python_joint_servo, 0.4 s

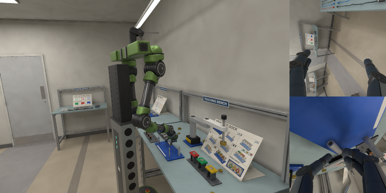R joints -17 -32 100 -6 -24 -103, 317 -67 867, 22 67 -71, -80 54 27, 29, tips 0 -23 146, 12 22 146, -12 22 147. L joints 88 -12 135 0 -108 0, 93 631 1134, 3 82 -58, -2 -58 -82, 126, tips 0 75 145, 12 -74 147, -12 -74 147. Torso joints 801. Base. Camera -520 -1128 1522, 48 86 -16, 87 -49 -6
right.servo_j([-0.302, -0.558, 1.752, -0.102, -0.420, -1.795])
right.gripper.move(0.029)
right.move_thumb(0.000, -0.023, 0.146)
right.move_index(0.012, 0.022, 0.146)
right.move_middle(-0.012, 0.022, 0.147)
left.servo_j([1.542, -0.207, 2.348, 0.000, -1.885, -0.007])
left.gripper.move(0.126)
left.move_thumb(0.000, 0.075, 0.145)
left.move_index(0.012, -0.074, 0.147)
left.move_middle(-0.012, -0.074, 0.147)
torso.move(0.801)
base.move(0.000, 0.000, 0.000)

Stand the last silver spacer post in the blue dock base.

right.servo_j([-0.300, -0.536, 1.684, -0.113, -0.374, -1.785])
right.gripper.move(0.028)
right.move_index(0.012, 0.022, 0.147)
right.move_middle(-0.012, 0.023, 0.147)
